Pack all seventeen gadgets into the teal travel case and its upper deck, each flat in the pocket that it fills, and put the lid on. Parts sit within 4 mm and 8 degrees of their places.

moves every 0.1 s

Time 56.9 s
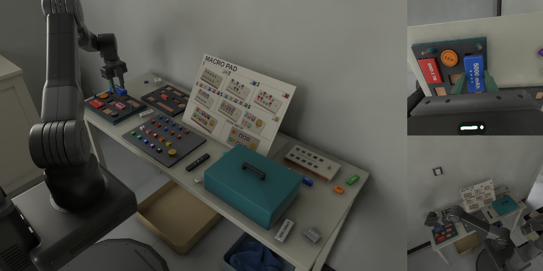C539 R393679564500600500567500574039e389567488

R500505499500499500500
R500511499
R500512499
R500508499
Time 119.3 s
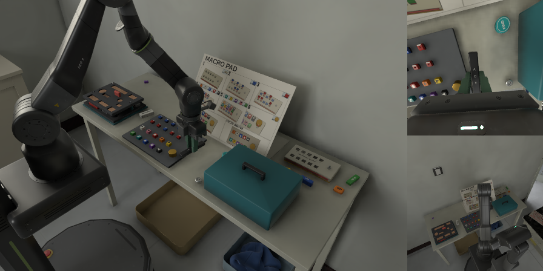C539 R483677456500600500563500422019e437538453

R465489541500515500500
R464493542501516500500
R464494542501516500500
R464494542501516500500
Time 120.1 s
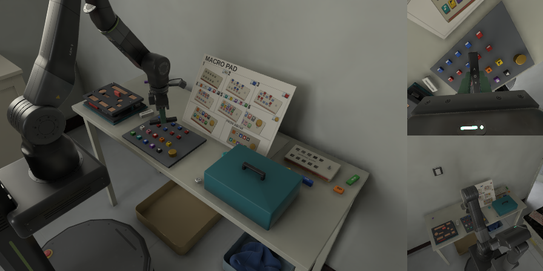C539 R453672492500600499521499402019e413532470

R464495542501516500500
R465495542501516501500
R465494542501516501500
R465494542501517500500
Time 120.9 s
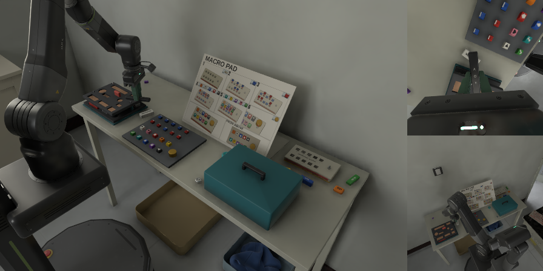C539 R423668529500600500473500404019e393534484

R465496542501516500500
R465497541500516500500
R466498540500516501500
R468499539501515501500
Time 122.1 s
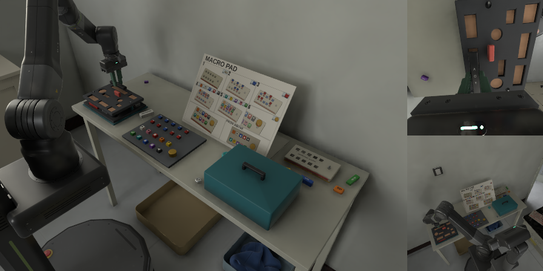C539 R395671562500600500434500425019e377545500

R501500499
hold
hold
R500504498
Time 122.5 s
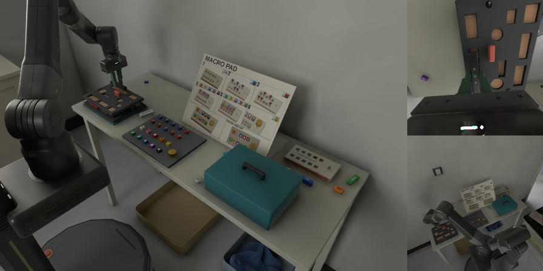C539 R395671562500600500434500425019e377546500

R501509498
R501510498
R501507499
R500504499
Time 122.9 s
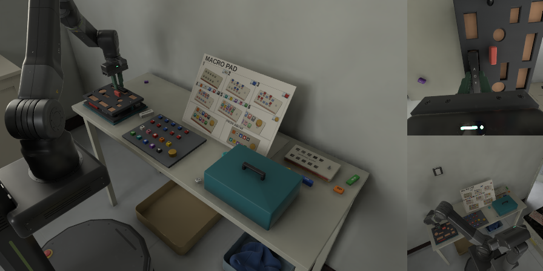C539 R395675562500600499434500425019e377548502

R500503499
hold
R500500499
R500500499
hold
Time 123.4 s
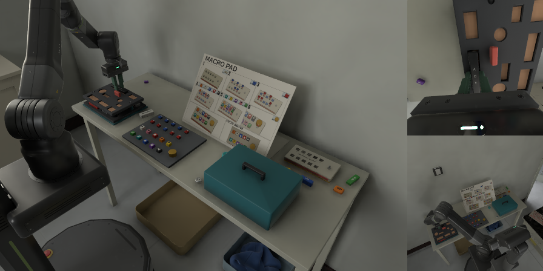C539 R395676562500600500434500425019e377548503

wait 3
R501499498
hold
R501500498
hold
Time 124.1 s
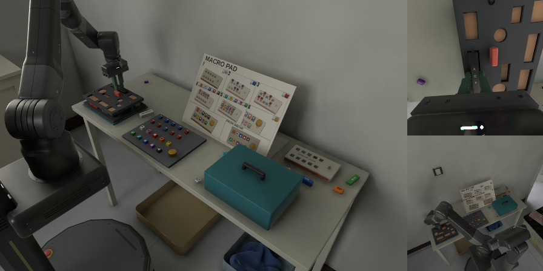C539 R395676562500600500434500425019e378548503

hold
R500499498500500500510
R500499498500500500507
hold
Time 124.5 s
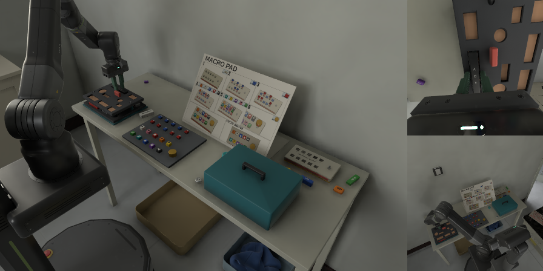C539 R395676562500600500434500425028e378548503

hold
R501495498
R503488497
R510483490
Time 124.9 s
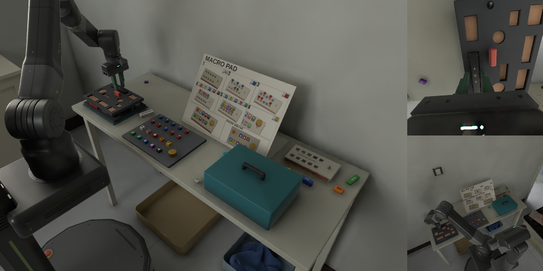C539 R396673561500600500434500425026e378547502

R521482481500499500500
R531485472500498500522
R537491467500497500500
R540497464500497500500
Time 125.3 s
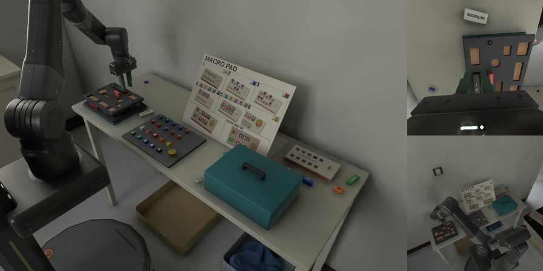C539 R410668549500600500436500423026e384540494

R541501464500498500500
R541502464500498500500
R540503463500497500500
R540503463500497499500
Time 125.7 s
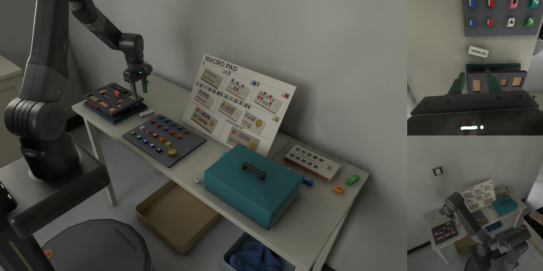C539 R428670534499600500439500421048e395537488

R541503463500498499500
R541503463500498499500
R541503463500498500500
R540503464500497500500
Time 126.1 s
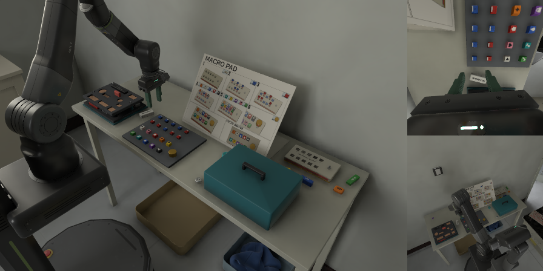C539 R445671519499600501442500419048e406537483

R540503464
R540502464499498499500
R540503464499497499500
R540503464
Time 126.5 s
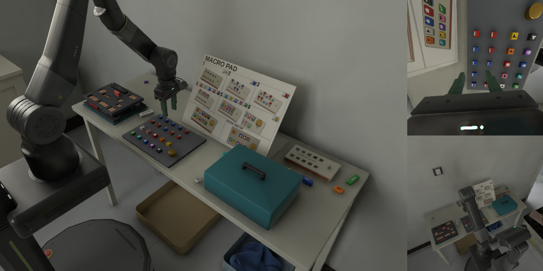C539 R463673504500600500445500416048e417537477

R541503464500498500500
R541503463500497500500
R540503464500497499500
R540503464500498499500
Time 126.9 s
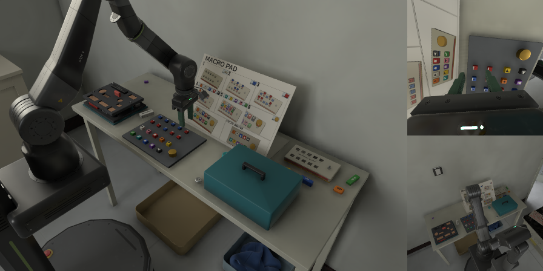C539 R480674489500600501448500414048e429540469

R540503464499498499500
R540503464499497500500
R540503465500497500500
R539503465500498499500
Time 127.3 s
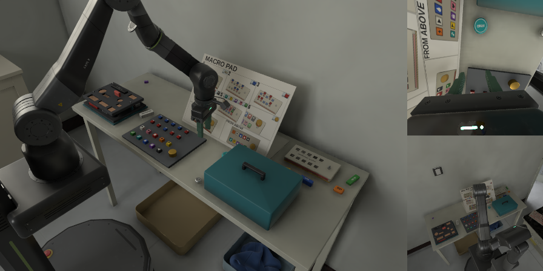C539 R498676473499600501452500413048e440544462

R538503465500498499500
R535504468500498499500
R530505473499498500500
R524505478499498500500
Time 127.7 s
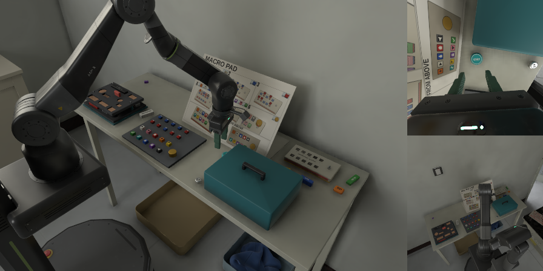C539 R513678461499600500454500411048e450550455

R519506483
R512506488
R506505494
R502503497
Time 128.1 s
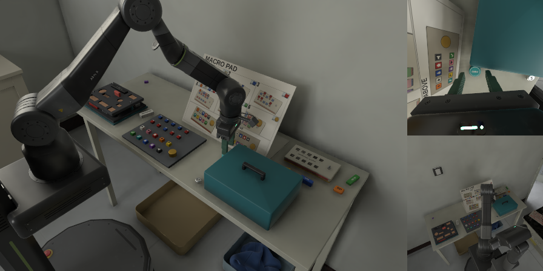C539 R518681456499600500455500411048e455554452

R500501499
hold
R499499500
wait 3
R498499501
hold
R498499501
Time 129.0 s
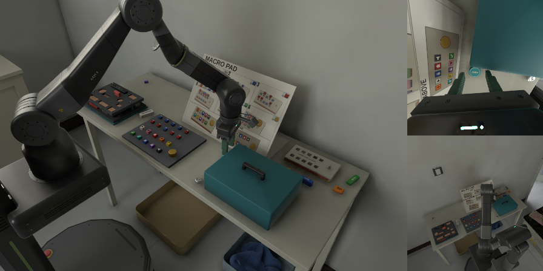C539 R518681456500600500455500411048e455554452

hold
hold
R497506502
R495513503
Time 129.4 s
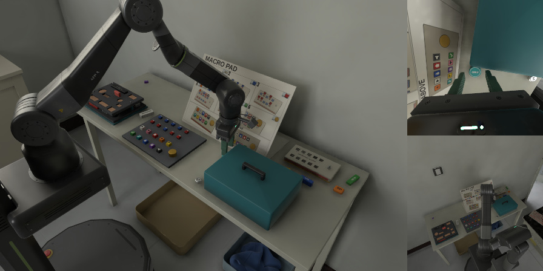C539 R517683457500600500455500411048e455555452

R496515502
R498512501
R499509500
R499505500
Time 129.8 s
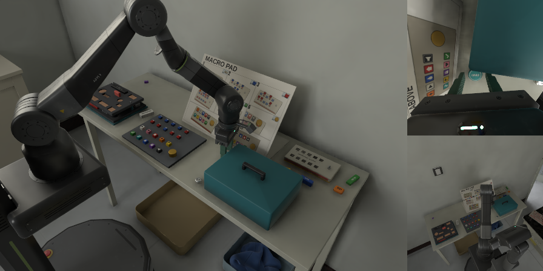C539 R517688457500600500455500411048e457558454

R499502500
hold
R499500500500499500460
R499500500500499500460
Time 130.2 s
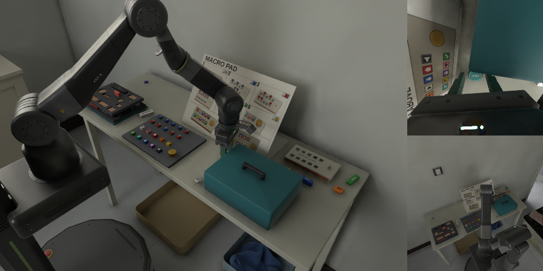C539 R517689457500600500455500410048e458559454

R499500500500500500460
hold
hold
R499499500500500499466
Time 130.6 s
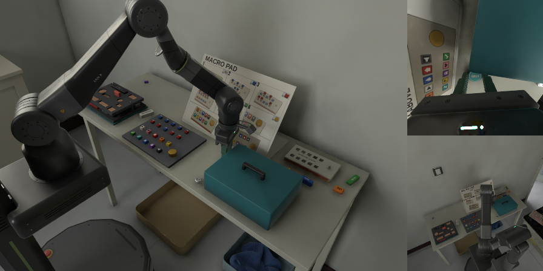C539 R517689457500600500455500411033e458559454

hold
hold
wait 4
R498491500
R495482502
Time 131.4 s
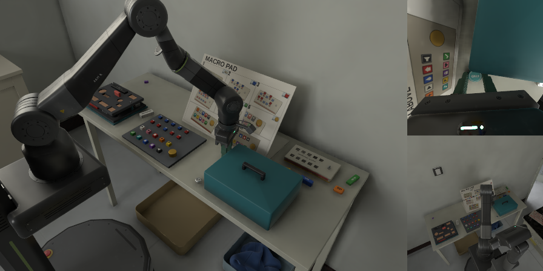C539 R517688457500600500455500411032e457558454

R486474509
R476473517
R466477524
R459483529
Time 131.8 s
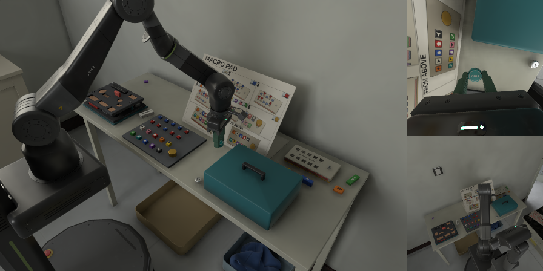C539 R508678464501600500455500411032e448548456

R456489532
R455493532
R455495532
R454495532
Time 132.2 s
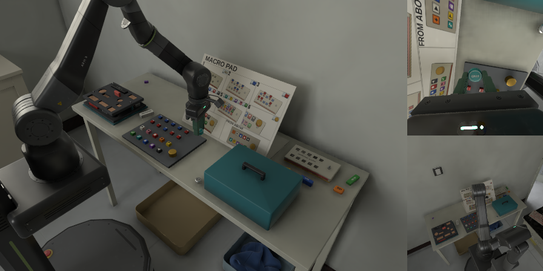C539 R489674478501600500455500411032e435541463

R454495532
R455495532
R455495532
R455495533
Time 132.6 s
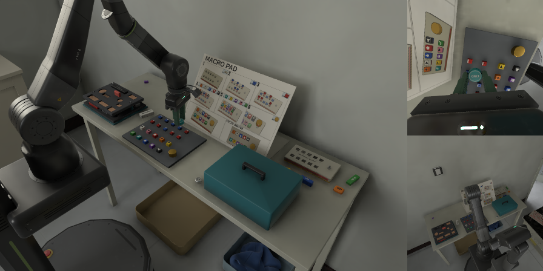C539 R470672491501600500455500411032e423537470

R455496532
R455495532
R455495532
R455495532
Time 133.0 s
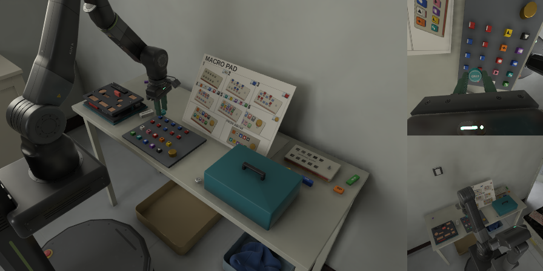C539 R450671505501600499455500411032e410534476

R455495532
R455495532
R455496532
R455496532
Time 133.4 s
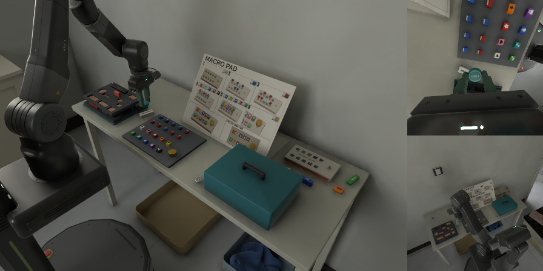C539 R431669519501600500455500411032e398533481

R456496531
R456495531
R455496532
R455496532
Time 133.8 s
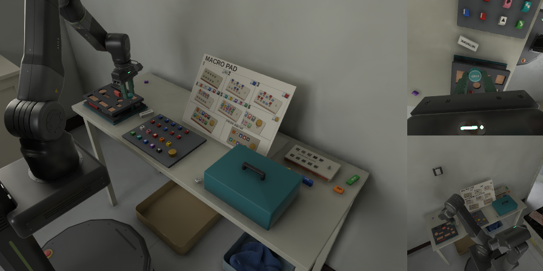C539 R412667533501600500455500411032e386534485

R455497532
R456497531
R457499530
R459499529
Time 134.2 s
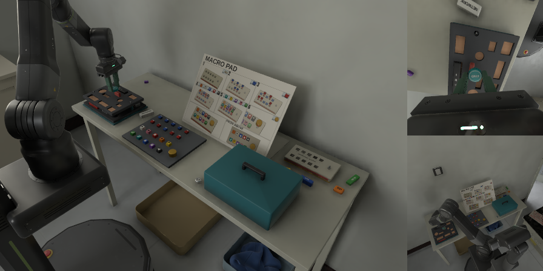C539 R393667547501600500455500411032e376537490

R463501526
R468503523
R475505517
R482506512
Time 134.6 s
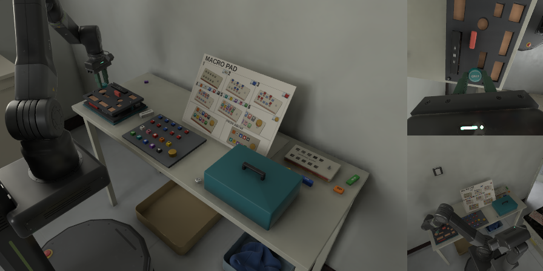C539 R379668557501600499455500411032e368541495

R489507507
R495506503
R499503500
hold
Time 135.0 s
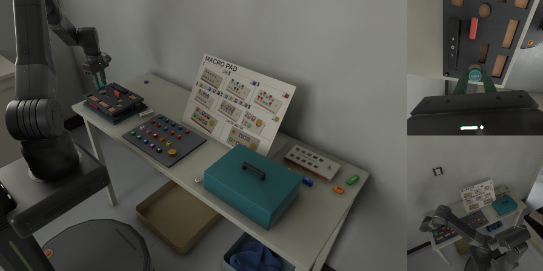C539 R376671559500600500455500411032e367543498

hold
R500499499
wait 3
R501499498
hold
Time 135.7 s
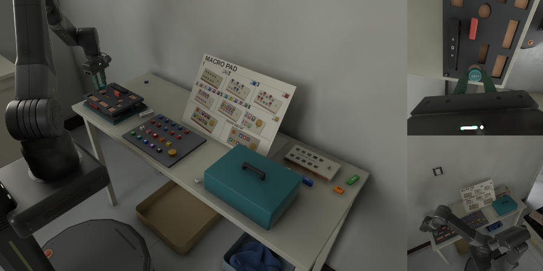C539 R376671559500600500455500411032e367543498

hold
hold
R500505499
R500509499
